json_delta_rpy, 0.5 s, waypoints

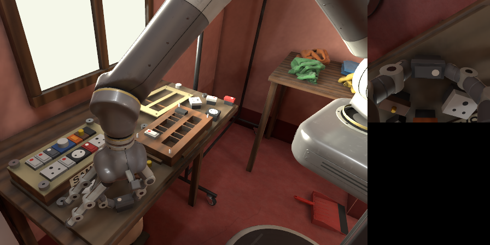R 380 486 57, 1 3 -100, 27 96 4, 40, tips 0 -34 175, 30 121 161, 0 30 177, -30 121 161. Camera 4 662 566, 59 -57 -57, -66 -75 7

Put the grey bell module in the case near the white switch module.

{"arm": {"position": {"x": 16.8, "y": -23.6, "z": 50.4}, "rotation": {"roll": 0.0, "pitch": -0.1, "yaw": -5.8}, "grip": 0.16, "thumb": {"thumb_x": 0.0, "thumb_y": 20.0, "thumb_z": -6.0}, "index": {"index_x": 0.0, "index_y": -15.4, "index_z": 10.8}, "middle": {"middle_x": 0.0, "middle_y": -28.0, "middle_z": -10.0}, "ring": {"ring_x": 0.0, "ring_y": -15.4, "ring_z": 10.8}}}
